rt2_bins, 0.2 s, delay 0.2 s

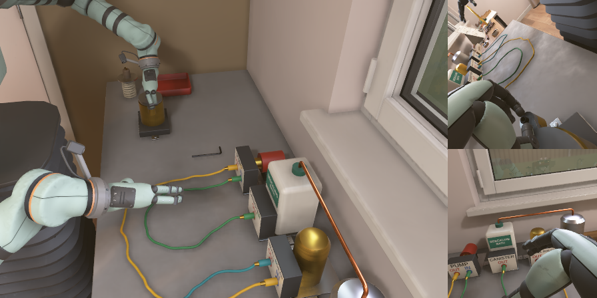R 382 -240 245, 36 70 -61, 89 -45 2, 81, tips 13 -10 103, 18 89 104, 3 90 105. L 392 268 110, 0 2 -100, -7 100 2, 5, tips 15 -26 90, 15 -52 92, 5 -37 62. Base. Camera 404 -759 751, 16 76 -63, 98 -20 1

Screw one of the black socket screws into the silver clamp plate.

0 128 128 128 128 128 128 0 128 128 128 128 128 128 128 128 128 127 127 128 128 129 192 237 128 128 128 128 128 128 128 128 128 128 128 128
